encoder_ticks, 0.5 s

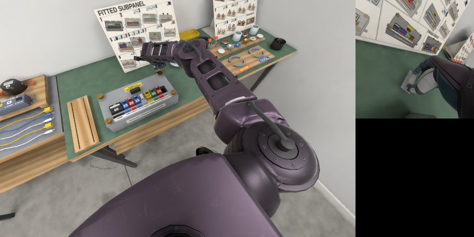R joints 84 21 -112 45 63 -60 85, 683 -232 874, 0 0 -100, 73 -69 0, 15, tips 13 21 105, 13 60 106, 6 37 62, -8 34 55, -18 33 50. Torso joints 673. Base. Camera 108 -34 1374, 41 -23 -88, -50 -87 0
3001,2282,776,2564,2765,1370,3015,15,13,21,105,13,60,106,6,37,62,-8,34,55,-18,33,50,673,0,0,2048

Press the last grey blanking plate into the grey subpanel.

3001,2282,776,2564,2765,1370,3015,0,13,29,102,13,51,104,6,37,58,-8,34,52,-18,33,48,673,0,0,2048
